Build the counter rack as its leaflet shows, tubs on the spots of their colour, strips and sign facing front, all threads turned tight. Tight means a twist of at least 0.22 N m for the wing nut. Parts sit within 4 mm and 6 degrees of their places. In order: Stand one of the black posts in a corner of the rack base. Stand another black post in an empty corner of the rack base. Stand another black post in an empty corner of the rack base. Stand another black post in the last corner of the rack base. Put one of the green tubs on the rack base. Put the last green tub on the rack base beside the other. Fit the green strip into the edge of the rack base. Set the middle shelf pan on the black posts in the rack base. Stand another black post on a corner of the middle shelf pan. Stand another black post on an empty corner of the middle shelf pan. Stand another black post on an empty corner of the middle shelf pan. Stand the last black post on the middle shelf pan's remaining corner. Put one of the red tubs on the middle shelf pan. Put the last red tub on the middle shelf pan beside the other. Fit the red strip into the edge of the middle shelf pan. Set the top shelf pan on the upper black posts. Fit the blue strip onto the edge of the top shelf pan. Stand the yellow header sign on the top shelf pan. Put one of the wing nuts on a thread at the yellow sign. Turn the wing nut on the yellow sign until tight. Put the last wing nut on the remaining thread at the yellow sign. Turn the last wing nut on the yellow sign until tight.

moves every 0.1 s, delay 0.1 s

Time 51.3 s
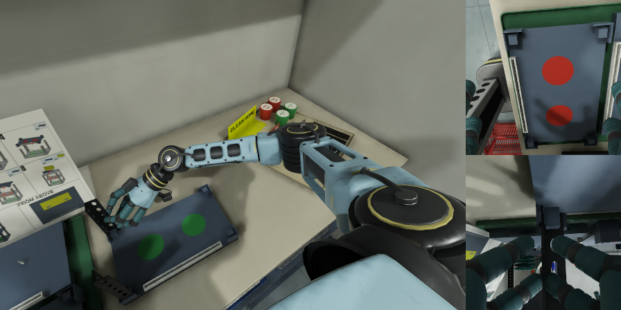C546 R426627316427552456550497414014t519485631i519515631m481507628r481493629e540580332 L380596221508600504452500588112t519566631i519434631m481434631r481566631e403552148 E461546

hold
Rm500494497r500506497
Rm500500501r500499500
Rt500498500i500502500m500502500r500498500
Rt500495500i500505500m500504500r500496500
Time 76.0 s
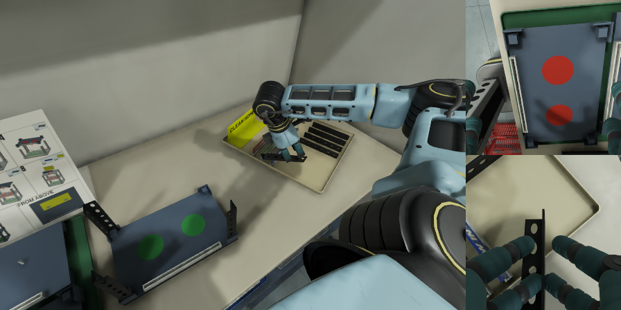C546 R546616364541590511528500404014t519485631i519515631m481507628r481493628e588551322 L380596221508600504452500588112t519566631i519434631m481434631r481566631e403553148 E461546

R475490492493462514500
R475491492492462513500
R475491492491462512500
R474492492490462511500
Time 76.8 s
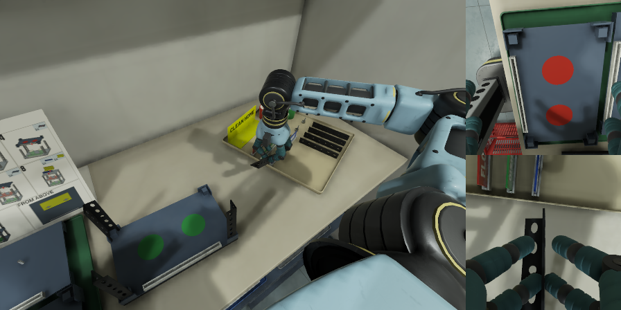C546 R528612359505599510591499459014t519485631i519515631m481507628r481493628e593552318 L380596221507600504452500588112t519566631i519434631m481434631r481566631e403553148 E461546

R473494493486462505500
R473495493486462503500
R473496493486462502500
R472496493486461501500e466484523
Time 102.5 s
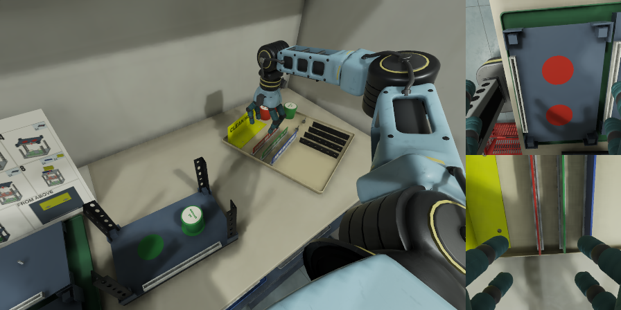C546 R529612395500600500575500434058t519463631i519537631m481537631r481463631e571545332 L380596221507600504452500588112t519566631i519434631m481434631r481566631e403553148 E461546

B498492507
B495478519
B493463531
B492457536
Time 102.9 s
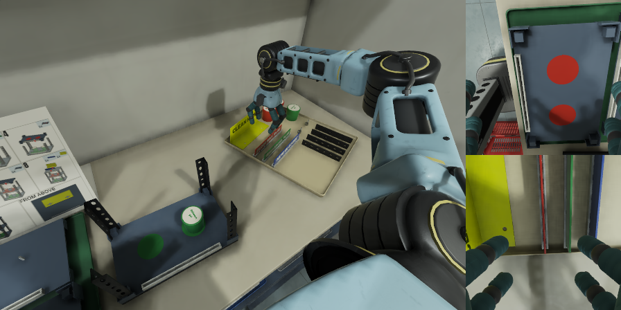C546 R530611396500600500575500434058t519463631i519537631m481537631r481463631e573545332 L381597221508600504452500587112t519566631i519434631m481434631r481566631e403553149 E461546

B492460534
B494471524
hold
hold
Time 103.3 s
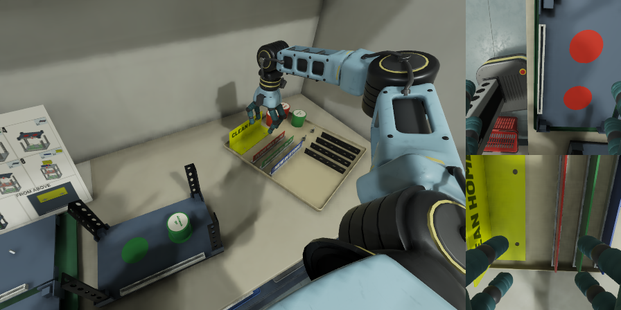C546 R528612395499600499575500434058t519463631i519537631m481537631r481463631e568544331 L379595221507600504452500588112t519566631i519434631m481434631r481566631e399553147 E461546

hold
hold
hold
hold
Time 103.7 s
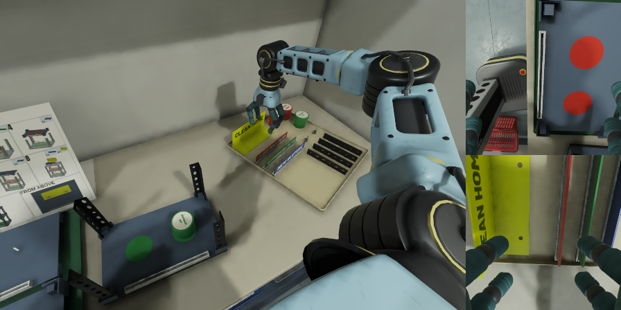C546 R529611395500600500575500434058t519463631i519537631m481537631r481463631e572545333 L380596221508600504452500588112t519566631i519434631m481434631r481566631e404553148 E461546

hold
hold
hold
hold
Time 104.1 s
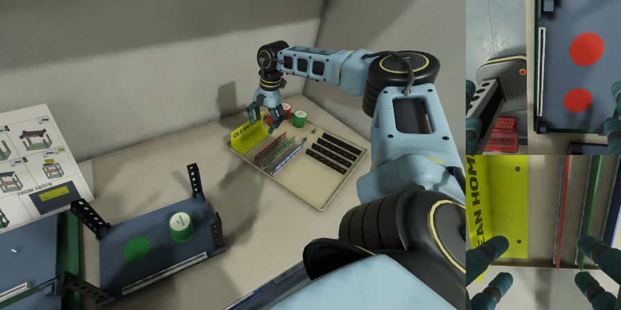C546 R529612395500600500575500434058t519463631i519537631m481537631r481463631e571544332 L380596221507600504452500588112t519566631i519434631m481434631r481566631e403553148 E461546

hold
hold
hold
hold
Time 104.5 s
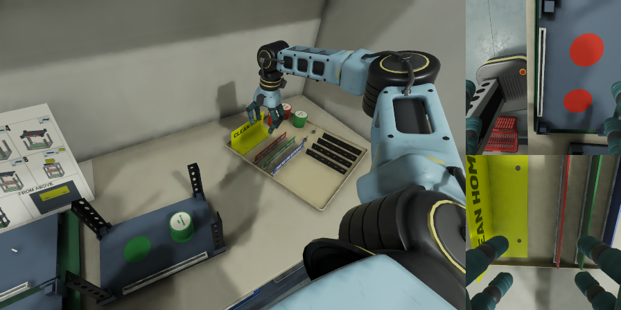C546 R529612395500600500575500434058t519463631i519537631m481537631r481463631e571545332 L380596221507600504452500588112t519566631i519434631m481434631r481566631e403553148 E461546

R504500502502498499500
R510501507504496497500
R520503515507492494500
R529505524511488492500
R540508533515483490500
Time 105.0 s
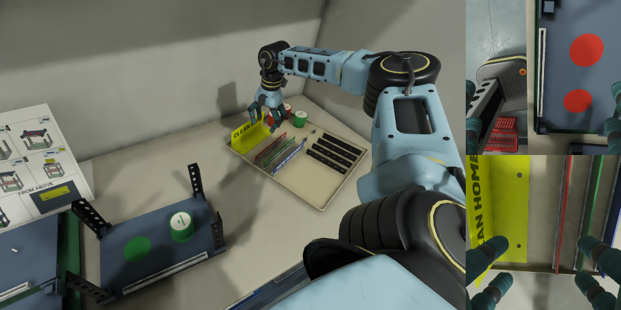C546 R531612397502600503578500437058t519463631i519537631m481537631r481463631e571545332 L380596221507600504452500588112t519566631i519434631m481434631r481566631e403553148 E461546

R549510541520479488500
R556511546523477487500
R560511549526476488500
R561512549527475489500
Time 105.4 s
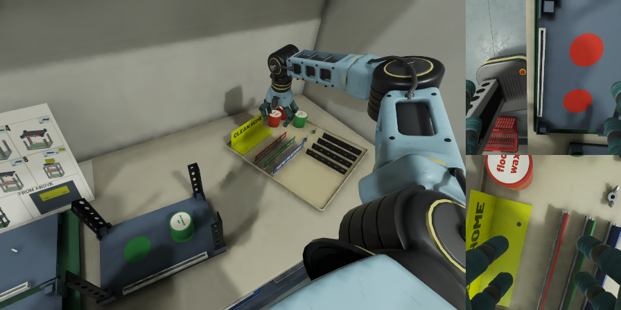C546 R544615409511597521588501453058t519463631i519537631m481537631r481463631e574546331 L380596221508600504452500588112t519566631i519434631m481434631r481566631e403553148 E461546

R560511548527475491500
R555510544526477493500
R548509538523480495500
R537506529518485496500
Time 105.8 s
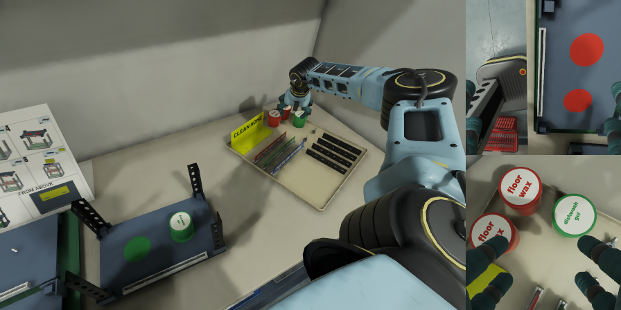C546 R563619426510585551598501480058t519463631i519537631m481537631r481463631e581551328 L380596221507600504452500588112t519566631i519434631m481434631r481566631e403553148 E461546

R527504520514489497500
R517501512
hold
hold
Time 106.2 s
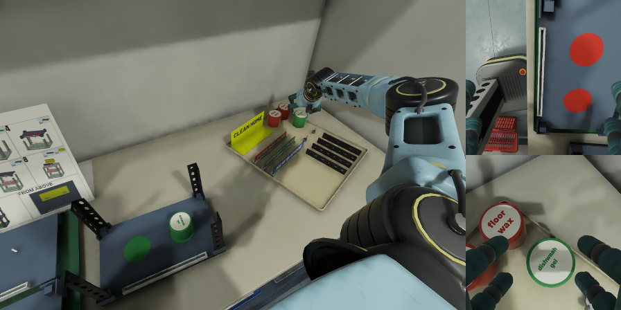C546 R571620433506578562600500491058t519463631i519537631m481537631r481463631e582553327 L380596221507600504452500588112t519566631i519434631m481434631r481566631e403553148 E461546

hold
hold
hold
R500503499
R500509499
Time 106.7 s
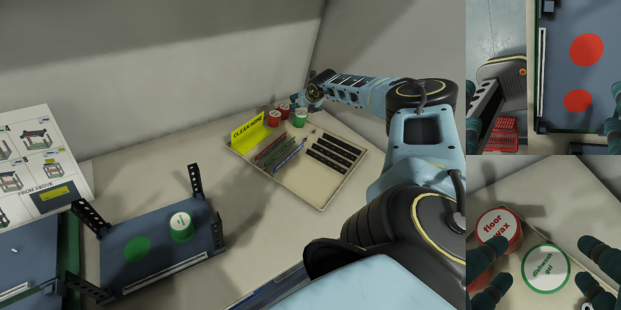C546 R572620434505577564600500492058t519463631i519537631m481537631r481463631e582553327 L380596221507600504452500588112t519566631i519434631m481434631r481566631e403553148 E461546

R501519499
R501527499
R502534499
R501535499
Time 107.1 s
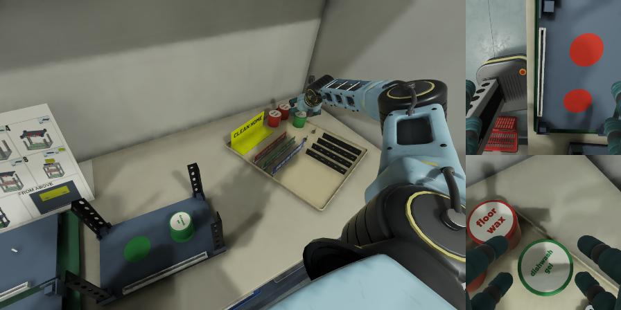C546 R572626434505577564600500492058t519463631i519537631m481537631r481463631e580554328 L380596221507600504452500588112t519566631i519434631m481434631r481566631e403553148 E461546

R501531499
R500523499
R500513499
hold
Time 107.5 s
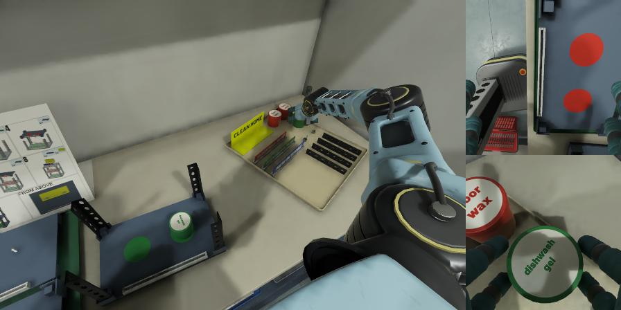C546 R572636434505577564600500492058t519463631i519537631m481537631r481463631e576558330 L380596221507600504452500588112t519566631i519434631m481434631r481566631e403553148 E461546

hold
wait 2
Rt500505500i500495500m500495500r500505500
hold
Rt500505500i500495500m500495500r500505500
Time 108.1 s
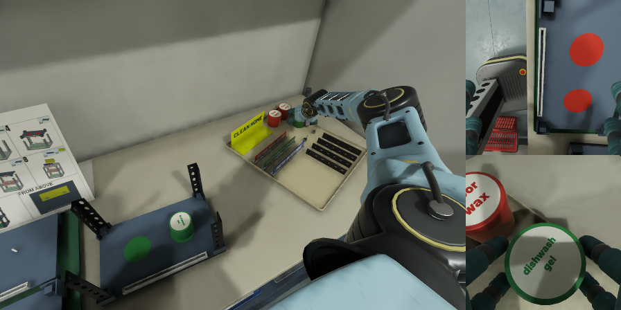C546 R572637434505577564600500492056t519464631i519536631m481537631r481464631e575559330 L380596221507600504452500588112t519566631i519434631m481434631r481566631e403553148 E461546

Rt500505500i500495500m500495500r500505500
Rt500505500i500495500m500495500r500505500
Rt500505500i500499500m500495500r500505500
Rt500501500m500499500r500501500
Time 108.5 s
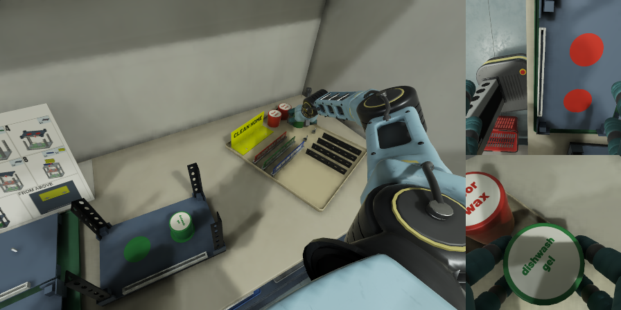C546 R572637434505577564600500492046t519470632i519532631m481531631r481470631e575559330 L380596221507600504452500588112t519566631i519434631m481434631r481566631e403553148 E461546

Rt500504499i500493499m500494499r500505499
Rt500508498i500487498m500488498r500511498
Rt500510498i500483497m500484497r500514497
Rt500510498
Ri500485497
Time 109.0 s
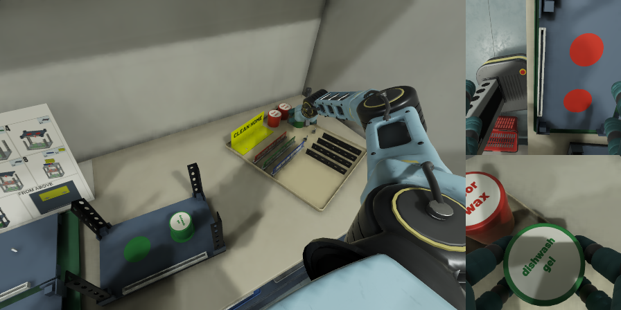C546 R572637434505577564600500492043t519471631i519530631m481530631r481471631e575559331 L380596221507600504452500588112t519566631i519434631m481434631r481566631e403553148 E461546

Rm500486497
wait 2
R500492499
R500482498
R499464497501499501500
R497449494501497501500
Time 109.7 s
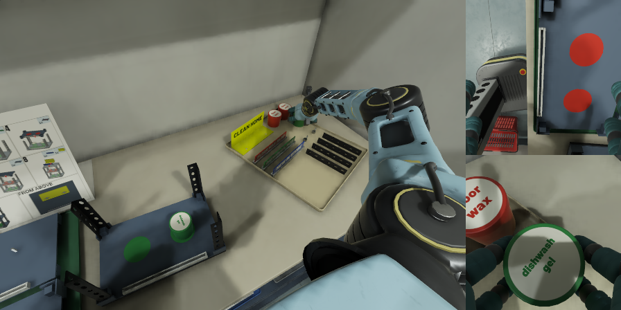C546 R572634434505577564600500492043t519471631i519530631m481530631r481471631e576558330 L380596221507600504452500588112t519566631i519434631m481434631r481566631e403553147 E461546

R488436486500492501500
R478430476500487500500
R467430465500481500500
R459434457500476500500
